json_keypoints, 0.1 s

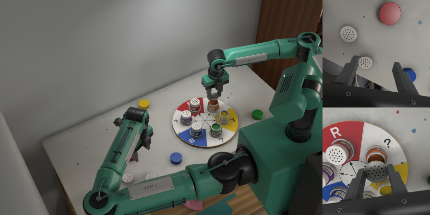R 582 12 104, 1 0 -100, -1 -100 0, 40. L 404 425 116, 0 -1 -100, 51 -86 1, 63. Base. Camera -598 686 1465, 65 -23 -73, -38 -92 -4
{"right": {"points": [580.3, 12.2, 223.7, 581.9, 42.4, 103.7, 581.5, -18.1, 103.7]}, "left": {"points": [403.9, 426.2, 236.2, 425.0, 389.5, 116.5, 383.3, 460.8, 115.9]}, "base": [0.0, 0.0, 0.000]}

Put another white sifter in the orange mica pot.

{"right": {"points": [581.2, 11.6, 223.2, 582.5, 36.9, 103.2, 582.1, -13.5, 103.2]}, "left": {"points": [391.1, 470.7, 218.4, 412.1, 434.6, 98.5, 370.4, 505.9, 98.3]}, "base": [0.0, 0.1, 0.001]}
